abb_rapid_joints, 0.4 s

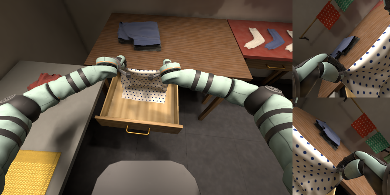R joints 65 37 -65 95 38 -91 110, 615 -99 842, 30 -4 -95, 94 -12 30, 0, tips 14 40 102, 18 48 105, 5 46 105. L joints 59 41 -55 91 35 -67 80, 641 120 842, 30 -4 -95, -95 12 -30, 0, tips 15 -38 103, 19 -47 105, 7 -43 104. Torso joints 212. Base. Head 0 49. Camera 155 0 1320, 53 0 -85, 0 -100 0
T_ROB_R: MoveAbsJ [65.3,37.4,-64.7,95.1,38.1,-90.9,110.0], vmax, fine, tool0;
T_ROB_R: g_MoveTo 0.0;
T_ROB_R: Set_thumb [13.9,40.1,101.7];
T_ROB_R: Set_index [18.4,47.6,105.2];
T_ROB_R: Set_middle [4.8,45.7,104.6];
T_ROB_L: MoveAbsJ [59.1,40.7,-54.5,91.2,35.3,-67.4,80.4], vmax, fine, tool0;
T_ROB_L: g_MoveTo 0.0;
T_ROB_L: Set_thumb [14.5,-37.5,102.5];
T_ROB_L: Set_index [18.7,-46.6,105.4];
T_ROB_L: Set_middle [6.8,-43.2,104.3];
Set_torso [212.3];
Set_base [0.0,0.0,0.0];
Set_head [-0.1,48.6];

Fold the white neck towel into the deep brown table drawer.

T_ROB_R: MoveAbsJ [65.9,34.2,-66.4,83.7,35.7,-80.6,105.1], vmax, fine, tool0;
T_ROB_R: Set_thumb [17.7,65.5,85.4];
T_ROB_R: Set_index [16.0,24.4,92.7];
T_ROB_R: Set_middle [4.3,36.0,98.7];
T_ROB_L: MoveAbsJ [60.9,35.8,-56.5,78.7,34.0,-59.5,75.6], vmax, fine, tool0;
T_ROB_L: Set_thumb [17.6,-66.2,84.6];
T_ROB_L: Set_index [15.8,-23.6,93.0];
T_ROB_L: Set_middle [4.3,-34.1,99.1];
Set_base [-0.1,0.3,0.0];
Set_head [-0.1,48.5];
